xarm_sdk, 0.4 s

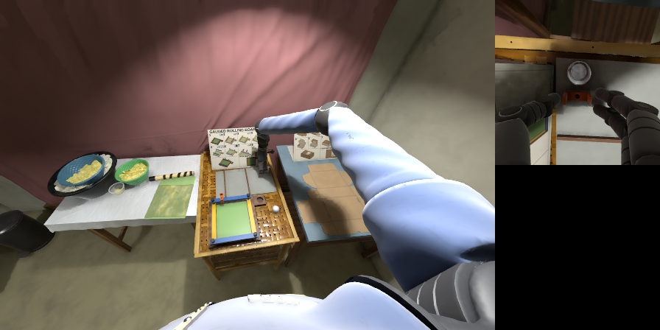R 946 -243 51, 0 0 -100, -100 1 0, 59, tips 0 -41 177, 15 40 178, -15 40 178. Base. Camera 140 -18 936, 69 -11 -72, -16 -99 0
arm.set_servo_cartesian([945.7, -242.7, 51.1, -179.8, 0.0, -90.7])
arm.set_gripper_position(327)
arm.move_thumb(0.0, -41.4, 176.5)
arm.move_index(15.2, 39.8, 178.2)
arm.move_middle(-15.2, 39.6, 178.1)
base.move(0.0, 0.0, 0.0)

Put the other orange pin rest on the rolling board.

arm.set_servo_cartesian([946.3, -242.1, 42.7, -179.7, 0.0, -90.7])
arm.set_gripper_position(320)
arm.move_thumb(0.0, -39.5, 176.5)
arm.move_index(15.2, 37.9, 178.3)
arm.move_middle(-15.2, 37.8, 178.1)
